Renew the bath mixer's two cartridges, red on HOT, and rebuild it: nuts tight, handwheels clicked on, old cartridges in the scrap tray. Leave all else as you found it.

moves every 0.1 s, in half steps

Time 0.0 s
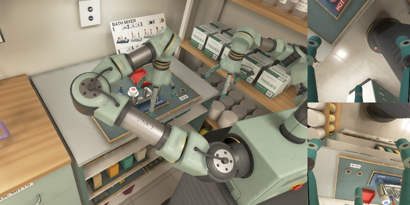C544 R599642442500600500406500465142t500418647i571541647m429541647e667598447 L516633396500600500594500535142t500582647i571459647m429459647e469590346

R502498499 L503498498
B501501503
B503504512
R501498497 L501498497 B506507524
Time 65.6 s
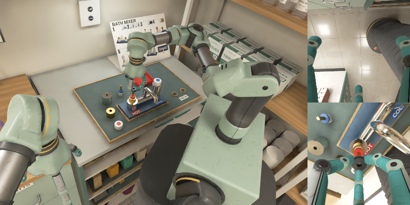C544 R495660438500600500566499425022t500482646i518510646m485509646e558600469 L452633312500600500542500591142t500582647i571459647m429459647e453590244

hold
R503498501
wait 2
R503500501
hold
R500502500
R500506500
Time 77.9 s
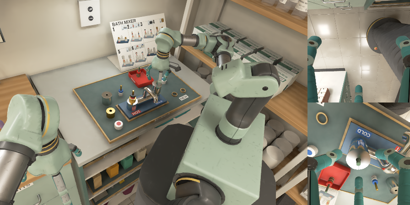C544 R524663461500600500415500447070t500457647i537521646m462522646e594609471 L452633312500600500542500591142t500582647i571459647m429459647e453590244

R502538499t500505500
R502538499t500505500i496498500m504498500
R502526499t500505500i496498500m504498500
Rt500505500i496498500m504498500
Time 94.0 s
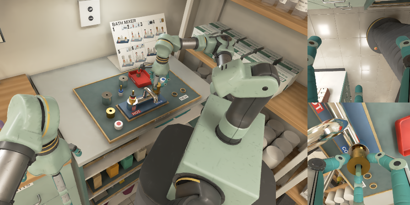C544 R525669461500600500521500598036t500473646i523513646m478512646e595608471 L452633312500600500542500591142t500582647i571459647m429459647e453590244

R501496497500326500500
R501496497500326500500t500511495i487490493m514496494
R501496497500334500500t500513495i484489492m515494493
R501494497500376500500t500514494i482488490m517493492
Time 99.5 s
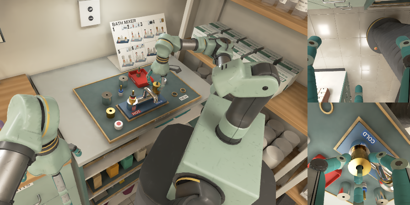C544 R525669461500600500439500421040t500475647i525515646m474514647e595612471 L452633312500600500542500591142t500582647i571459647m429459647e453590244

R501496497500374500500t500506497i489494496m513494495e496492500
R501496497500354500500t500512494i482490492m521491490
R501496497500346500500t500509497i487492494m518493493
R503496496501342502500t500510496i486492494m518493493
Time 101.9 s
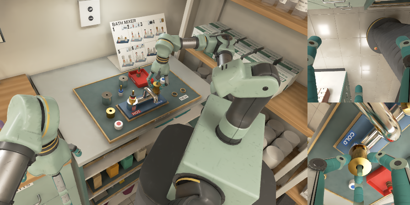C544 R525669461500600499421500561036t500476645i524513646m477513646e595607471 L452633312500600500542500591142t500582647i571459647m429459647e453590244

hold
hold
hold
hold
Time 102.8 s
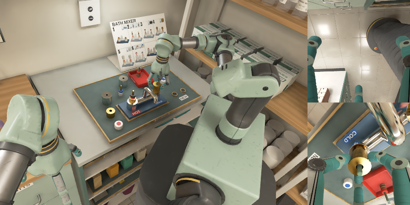C544 R525669461500600500416500554040t500473646i526513646m476513647e595607471 L452633312500600500542500591142t500582647i571459647m429459647e453590244

R502498499500592500500t500497500i502502500m497502500
R502498499500632500500i502502500e496498500
R502498499500652500500i501501500
R501496497500660500500t500498500m499501500
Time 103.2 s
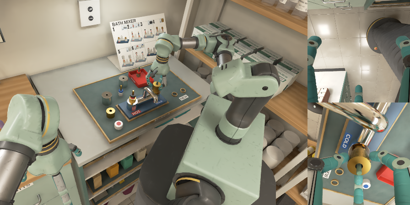C544 R525669461500600500447501585046t500470646i528515646m473515647e595608471 L452633312500600500542500591142t500582647i571459647m429459647e453590244

R501496497500664500500t500498500i500501500m499501500
R501496497500664500500t500498500
R503498498500666500500
R502496499500666500500t500499500i500501500
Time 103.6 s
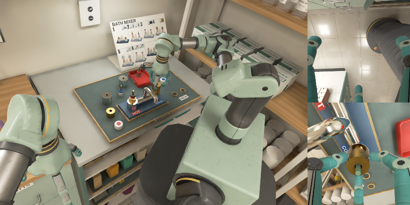C544 R525669461500600499537501593048t500468646i528516646m472516647e595609471 L452633312500600500542500591142t500582647i571459647m429459647e453590244

R503498498500666500500
R502498499502664499500e494498501
R501498497502664499500
R501496497500664500500
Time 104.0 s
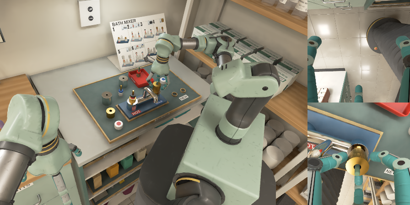C544 R525669461500600500594500534049t500468646i528516647m472516647e595609471 L452633312500600500542500591142t500582647i571459647m429459647e453590244

R501496497500666500500
R503496496500666500500t500499501
R502498499500666500500
R502498499500666500500
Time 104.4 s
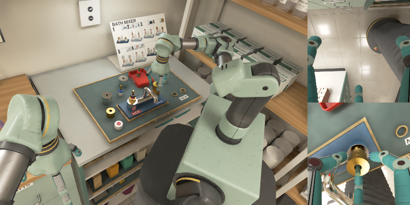C544 R525669461500600500592500461049t500467647i528516647m472516647e595610471 L452633312500600500542500591142t500582647i571459647m429459647e453590244

R502498499500664500500
R501496497500664500500e496498500
R501496497500664500500
R501496497500666500500
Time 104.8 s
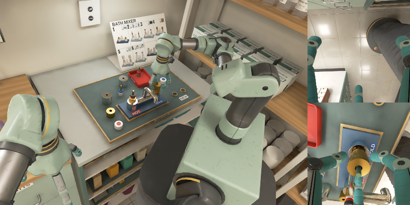C544 R525669461500600500522500402049t500467647i528516647m472516647e595611471 L452633312500600500542500591142t500582647i571459647m429459647e453590244

R501496497500658500500
R502498499500618500500
R502498499500572500500
hold
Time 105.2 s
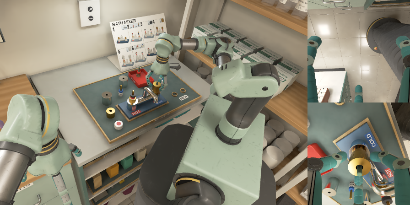C544 R525669461500600500455500411049t500467647i528516647m472516647e595612471 L452633312500600500542500591142t500582647i571459647m429459647e453590244

hold
hold
hold
Rt500505500i497498500m504498500
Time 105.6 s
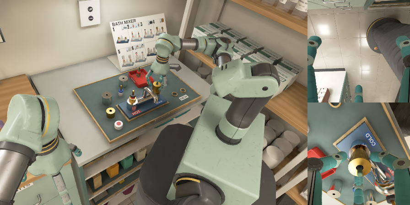C544 R525669461500600500451500413049t500467647i528516647m472516647e595612471 L452633312500600500542500591142t500582647i571459647m429459647e453590244

R501496497500498500500t500513500i490494500m510494500
Rt500503499i498499499m503499499
R501496497500490500500t500506498i492495497m509495497
R503498496500452500500t500509495i486492493m515492493
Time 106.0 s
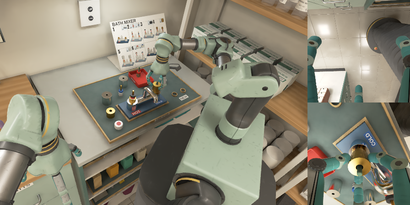C544 R525669461500600500452500413040t500473646i525514646m475514647e595612471 L452633312500600500542500591142t500582647i571459647m429459647e453590244

R503498498500408500500t500507497i489494496m511494495
R503496498500370500500t500507497i488493495m513494494
R503496498500350500500t500508497i488492495m514493494
R502496499500340500500t500510496i487491494m517492493e496490500
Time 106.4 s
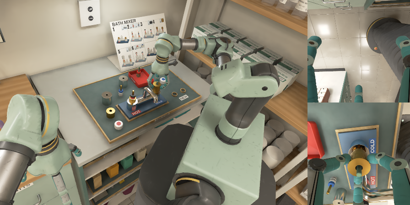C544 R525669461500600500513500401037t500474646i522514646m475512646e595612471 L452633312500600500542500591142t500582647i571459647m429459647e453590244

R502496499500336500500t500511495i485490492m519492491
R503496498501334502500t500513495i484489492m521491491
R503496498501336502500
R503496498501336502500
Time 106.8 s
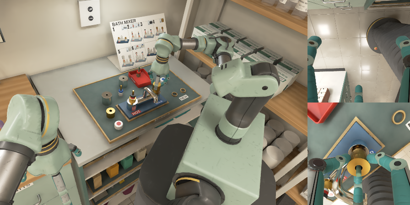C544 R525669461500600500583500443036t500474646i522513645m476512646e595611471 L452633312500600500542500591142t500582647i571459647m429459647e453590244

R503496498500336500500e493490499
R503496498500334500500
R503496498500334500500
R503496498500334500500
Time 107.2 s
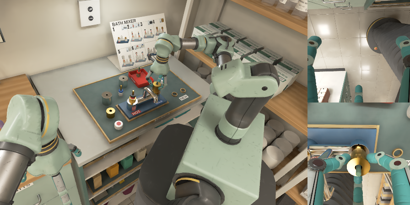C544 R525669461500600500599500514036t500474646i523512645m476512646e595610471 L452633312500600500542500591142t500582647i571459647m429459647e453590244

R504496500500334500500
R504496500500336500500
R504496500500336500500e496490500
R504496500501336502500
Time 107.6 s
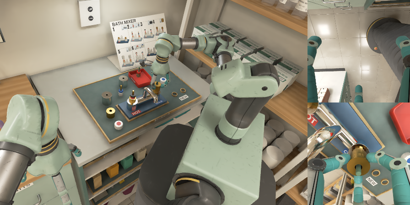C544 R525669461500600499546501589036t500474646i523511645m477512646e595609471 L452633312500600500542500591142t500582647i571459647m429459647e453590244

R504496500501334502500t500515494i482492492
R502496499501334502500
R502496499502334499500e491488500
R502496499502336499500t500514494i481493492m517490492
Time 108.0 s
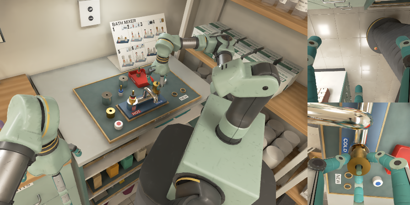C544 R525669461500600500464500593036t500474646i524511646m478513646e595608471 L452633312500600500542500591142t500582647i571459647m429459647e453590244

R502496499502344499500
R502490499500382500500
R502484499500428500500
R503484501
